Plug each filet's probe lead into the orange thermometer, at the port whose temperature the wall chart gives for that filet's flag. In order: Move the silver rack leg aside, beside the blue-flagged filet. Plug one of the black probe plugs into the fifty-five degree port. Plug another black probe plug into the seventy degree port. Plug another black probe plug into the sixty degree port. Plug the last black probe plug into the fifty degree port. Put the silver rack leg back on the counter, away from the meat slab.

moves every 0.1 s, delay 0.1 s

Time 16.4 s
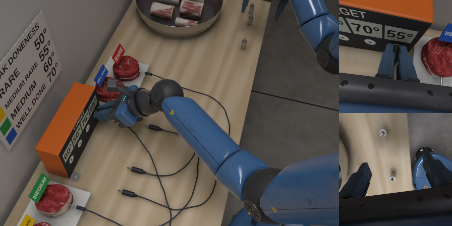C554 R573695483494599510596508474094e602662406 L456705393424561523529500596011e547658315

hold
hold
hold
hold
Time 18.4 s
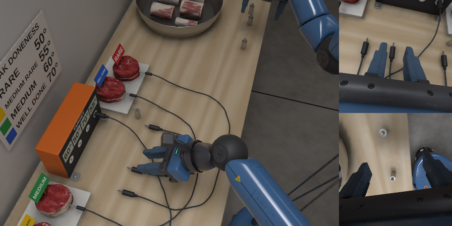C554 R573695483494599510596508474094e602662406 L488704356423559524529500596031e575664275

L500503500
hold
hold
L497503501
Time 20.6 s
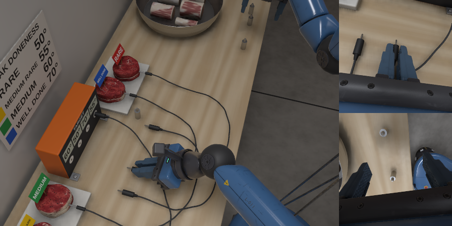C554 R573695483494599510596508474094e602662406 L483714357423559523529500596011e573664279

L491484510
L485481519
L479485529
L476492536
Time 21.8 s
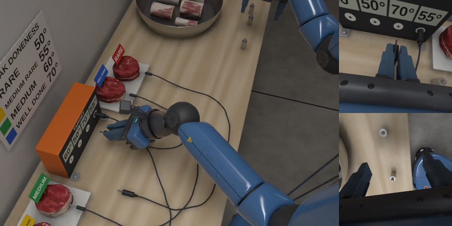C554 R573695483494599510596508474094e602662406 L464705378423559523529500596011e557663300

hold
L497499501
L493499502
L489499503
L486500504
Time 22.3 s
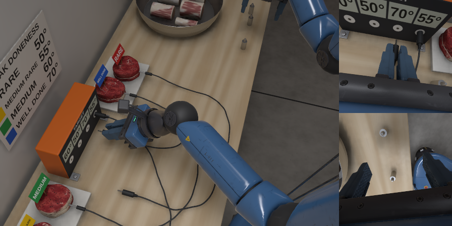C554 R573695483494599510596508474094e602662406 L463705378423559523529500596011e556663301

L486499505
L489500504
L491499503
L491499502
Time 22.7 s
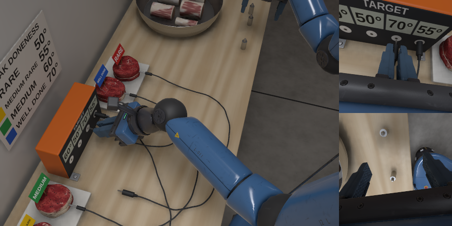C554 R572695483495599510596508474094e602662406 L457705380423559523529500596011e552662305

L491499502
L491499503
L490499503
L489499503
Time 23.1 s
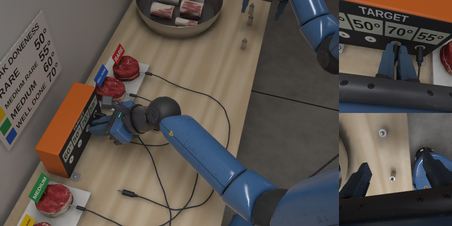C554 R573695483494599510596508474094e602662406 L454705381423560523529500596011e550661307

L488499504
L488499504
hold
hold
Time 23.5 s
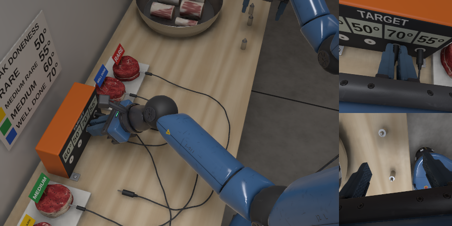C554 R573695483494599510596508474094e602662406 L453705381424561523529500596011e549660308

L495498502
L498498500
L500498500
L501498500500500501521
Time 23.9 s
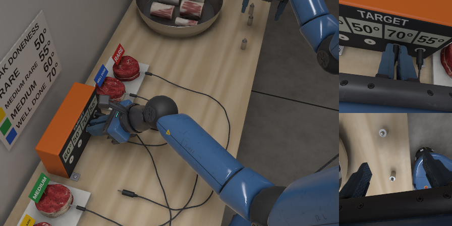C554 R573695483494599510596508474094e602662406 L453705381424560523529500596011e550661307

hold
hold
hold
hold
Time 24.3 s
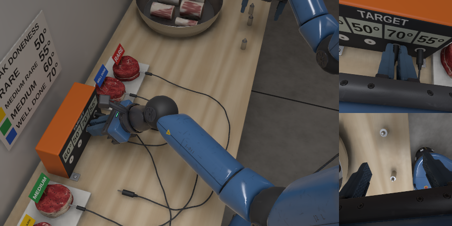C554 R572695483495599510596508474094e602662406 L453705381423560523529500596017e550661307

hold
hold
hold
L504495499
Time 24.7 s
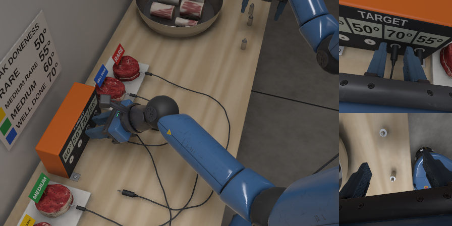C554 R573695483494599510596508474094e602662406 L453704381423560523529500596032e550661307

L510490498
L522487499
L535488502
L545494505
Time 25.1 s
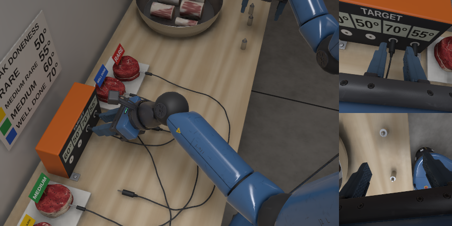C554 R572695483495599510596508474094e602662406 L461700381423560523529500596032e553662305

L549500508
L550503510
L550505510
L547507508
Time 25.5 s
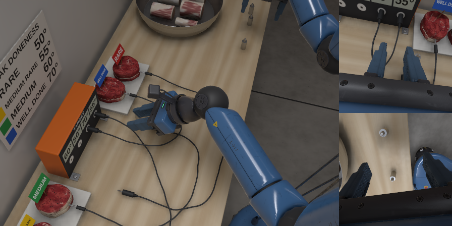C554 R573695483495599510596508474094e602662406 L483700385423560523529500596032e561664299

L540508507
L526510505
L511511502500500500500
L503508501
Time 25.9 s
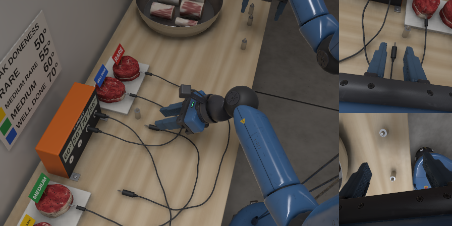C554 R573695483494599510596508474094e602662406 L497704388423560523529500596032e564664297

hold
hold
hold
L497503500
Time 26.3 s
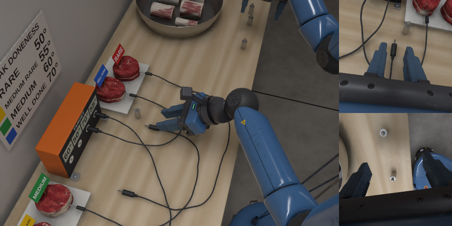C554 R572695483495599510596508474094e602662406 L497705388423560523529500596032e564664297

L493508502
L489514503
L488518504
L491516503
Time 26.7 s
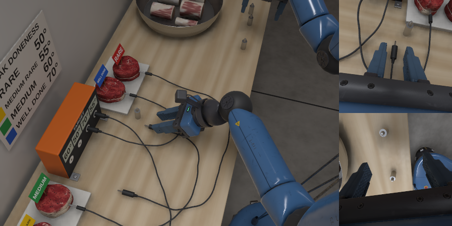C554 R573695483494599510596508474094e602662406 L494710389423560523529500596032e563664299

L496510501
L500505499
hold
L500500500
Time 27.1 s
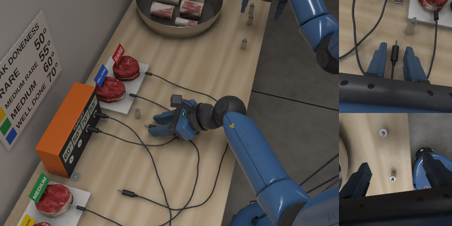C554 R573695483495599510596508474094e602662406 L492714389423560523529500596032e562664301

L500500500500500500468
hold
hold
hold
hold
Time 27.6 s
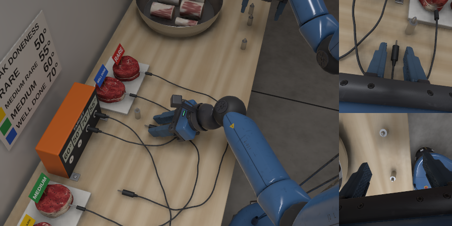C554 R572695483495599510596508474094e602662406 L492714389423560523529500596032e562664301

hold
hold
hold
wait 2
L499493500
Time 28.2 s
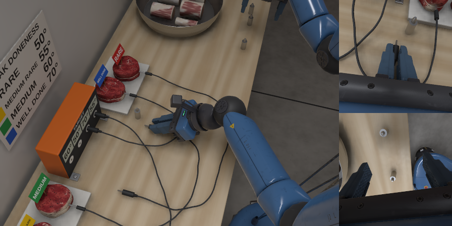C554 R573695483495599510596508474094e602662406 L492714389423560523529500596011e562664301

L498486500
L492478495
L485472488
L477479476
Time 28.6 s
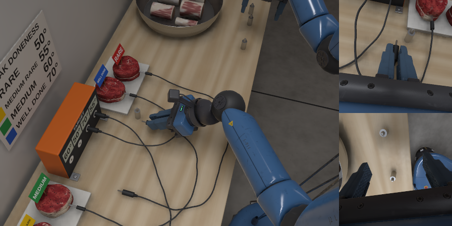C554 R573695483494599510596508474094e602662406 L490707388423560523529500596011e562664300

L471490466
L468496461
L468497460
L468497461
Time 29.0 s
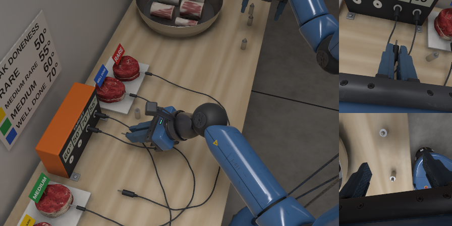C554 R573695483494599510596508474094e602662406 L477702373423560523529500596011e564665292

L468498462
L469501467
L471503474
L478506486
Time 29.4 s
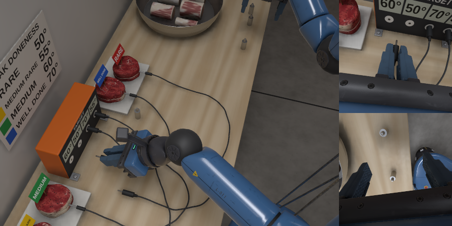C554 R573695483494599510596508474094e602662406 L463702357423560523529500596011e566665288

L486506497
L494504501
hold
hold
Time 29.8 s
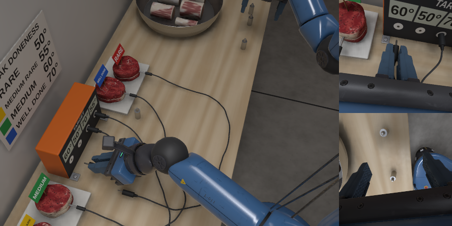C554 R572695483495599510596508474094e602662406 L458705355423560523529500596011e564665290

hold
hold
L495500501
L490500503
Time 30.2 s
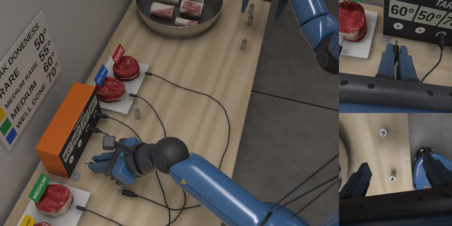C554 R573695483494599510596508474094e602662406 L458704355423560523529500596011e564665289

L487499504
L487500504
L488499504
L489499503
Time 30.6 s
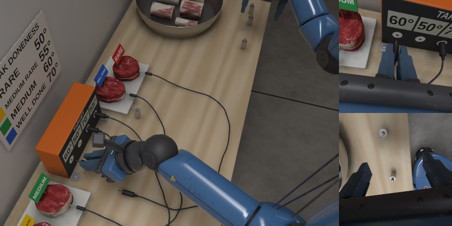C554 R572695483495599510596508474094e602662406 L452705356423560523529500596011e560664293

L490499503
L491500502
L492499502
L491499503
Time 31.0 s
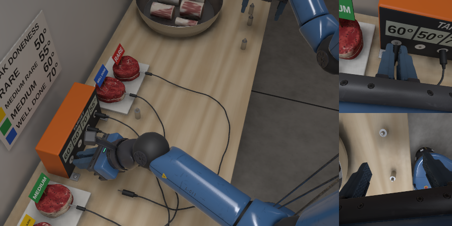C554 R573695483494599510596508474094e602662406 L448704358423560523529500596011e556664295

L490499503
L489499503
L490499502
L490499503
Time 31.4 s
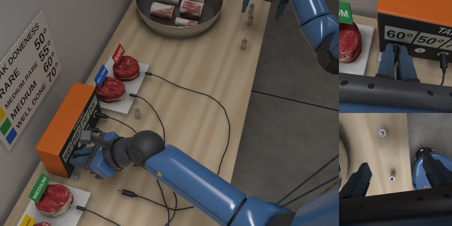C554 R573695483494599510596508474094e602662406 L446705358424561523529500596011e554663297

hold
hold
hold
L494498501
L498498500
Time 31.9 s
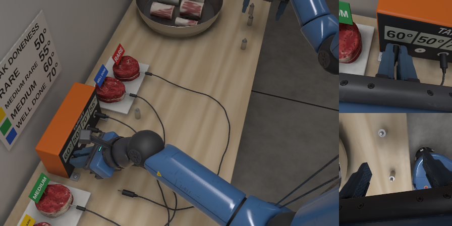C554 R573695483494599510596508474094e602662406 L446705358424561523529500596011e554663297

L500498500
L501499499501499501521
hold
hold
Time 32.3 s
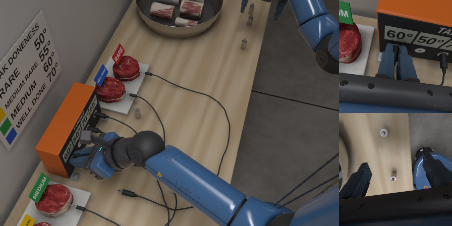C554 R572695483495599510596508474094e602662406 L446705358424560523529500596011e555663296

L500499499500500501500
L501499500
hold
hold
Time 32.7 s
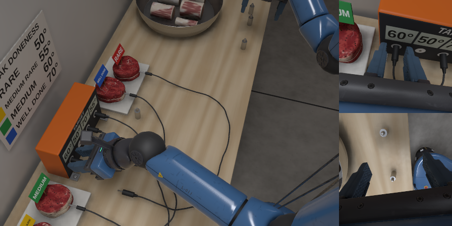C554 R572695483494599510596508474094e602662406 L446704358423560523528500596032e555664296

hold
L503495499
L508490497
L519488492
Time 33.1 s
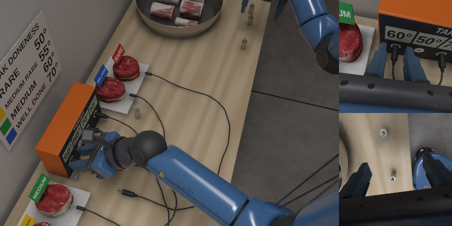C554 R572695483495599510596508474094e602662406 L447703358423560523528500596032e555664296

L529488486
L537493481
L541500478
L543503477
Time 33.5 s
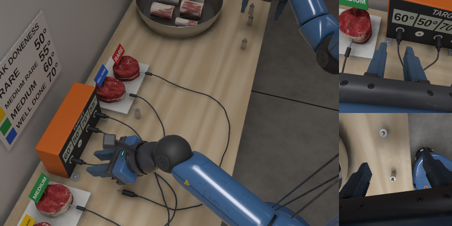C554 R573695483495599510596508474094e602662406 L461699351423560523528500596032e566665288

L542504478
L538506480
L532509483
L520511490
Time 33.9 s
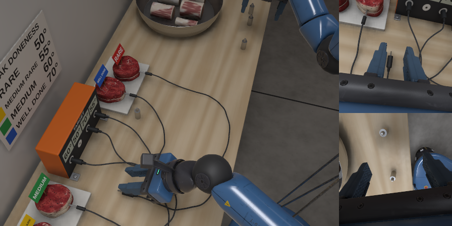C554 R573695483494599510596508474094e602662406 L479701342423560523528500596032e580663274

L508511496
L502507499
hold
hold
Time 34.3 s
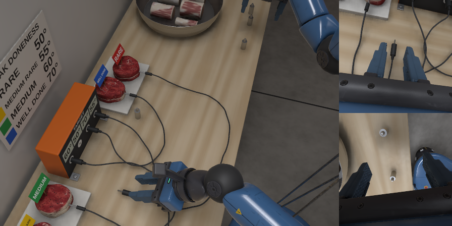C554 R573695483494599510596508474094e602662406 L483705340423559523528500596032e584662269

hold
L497504501
L493509502
L489514503
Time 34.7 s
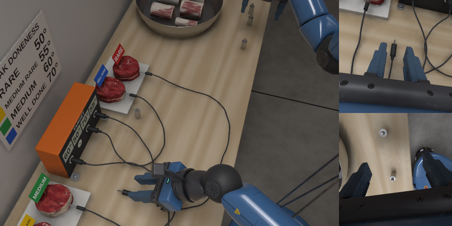C554 R573695483494599510596508474094e602662406 L482707340423560523528500596032e583662270

L487518503
L491516502
L496511501
hold
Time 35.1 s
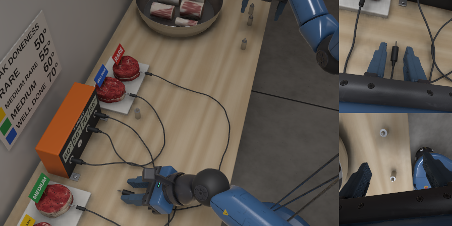C554 R572695483495599510596508474094e602662406 L478713341423560523528500596032e581663274

hold
L501500500500501500468
hold
hold
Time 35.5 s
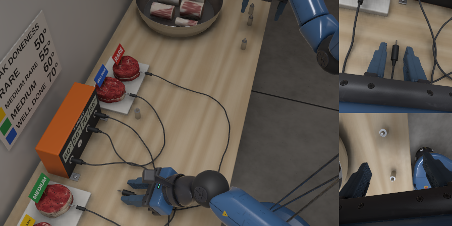C554 R573695483494599510596508474094e602662406 L478714341423560523529500596032e580663274

hold
hold
hold
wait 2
L499493500
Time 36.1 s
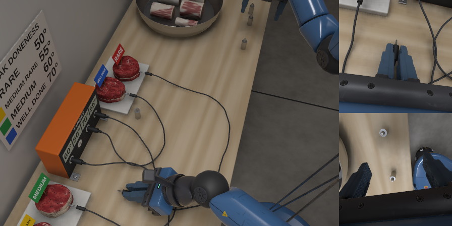C554 R573695483494599510596508474094e602662406 L478714341423560523529500596012e580663274

L497485502
L493476510
L488471519
L482479532
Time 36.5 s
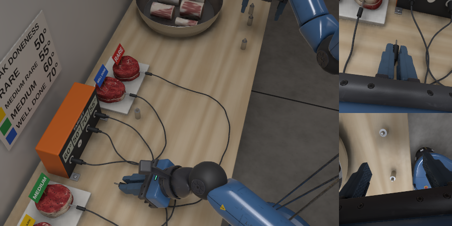C554 R573695483494599510596508474094e602662406 L476706344423559524529500596012e579663275

L478490542500499500500
L476497544
L477502538
L482505523
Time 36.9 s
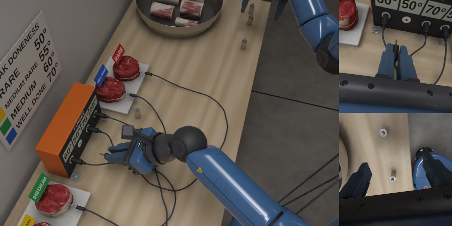C554 R572695483495599510596508474094e602662406 L466702362423559523528500596012e566665288

L489506509
L495504502
hold
hold
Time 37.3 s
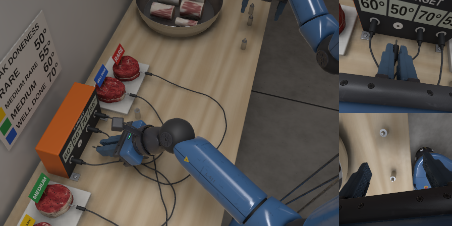C554 R573695483494599510596508474094e602662406 L461705366423560523528500596012e560664294

hold
L495499501
L491499502
L488499503
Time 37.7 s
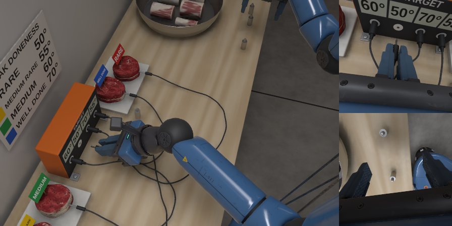C554 R573695483494599510596508474094e602662406 L460704367423559523528500596012e560664294

L487500504
L488500504
L489500503
L490499503
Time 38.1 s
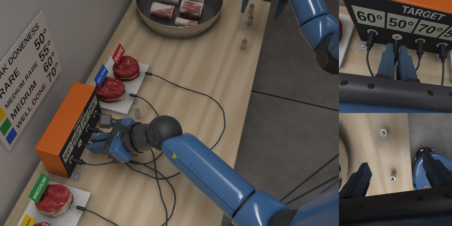C554 R572695483495599510596508474094e602662406 L454705368423560523528500596012e556663298

L491499503
L491499502
L490499503
L489499503
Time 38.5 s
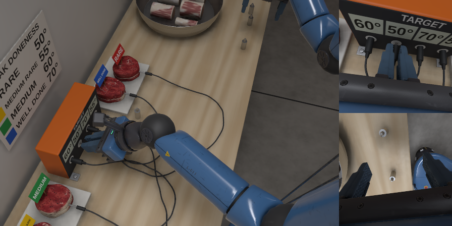C554 R573695483494599510596508474094e602662406 L451705369424560523529500596012e553663300

L488499503
L487499504
L486499504
hold
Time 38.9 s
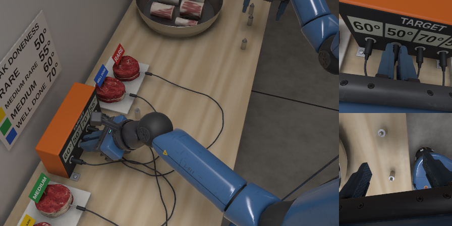C554 R573695483494599510596508474094e602662406 L450705369424561522528500596012e552662301

L489499503
hold
hold
L494499501
